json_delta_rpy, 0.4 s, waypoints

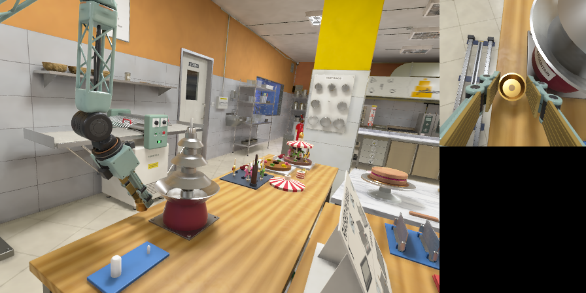R 499 455 949, 19 50 -84, 94 -35 0, 52. Camera 954 -295 1344, -22 95 -20, 97 24 9

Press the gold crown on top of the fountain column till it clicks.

{"arm": {"position": {"x": -16.3, "y": -18.8, "z": 141.6}, "rotation": {"roll": -0.2, "pitch": 0.5, "yaw": -0.9}, "grip": 0.23}}
